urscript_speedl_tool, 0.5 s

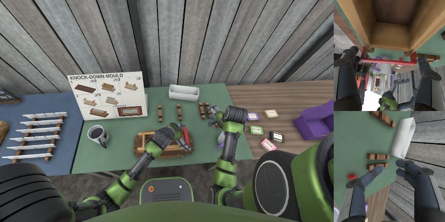R 261 719 415, -25 64 73, -31 -76 57, 28, tips 0 -23 146, 12 22 146, -12 22 146. L 110 779 292, 62 78 4, -9 2 100, 126, tips 0 75 145, 12 -74 147, -12 -74 146. Base. Camera 1704, 0 86 51, 100 0 0

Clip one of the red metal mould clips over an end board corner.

speedl(in_tool([0.000, 0.000, 0.000, 0.00, 0.00, 0.00]), a=5) # right
rq_move(197) # right
set_thumb([0.000, 0.000, 0.000]) # right
set_index([0.000, 0.000, 0.000]) # right
set_middle([0.000, 0.000, 0.000]) # right
speedl(in_tool([0.000, 0.000, 0.000, 0.00, 0.00, 0.00]), a=5) # left
rq_move(21) # left
set_thumb([0.000, -0.018, 0.001]) # left
set_index([0.000, 0.018, 0.002]) # left
set_middle([0.000, 0.022, 0.000]) # left
set_base([0.000, 0.000, 0.000])
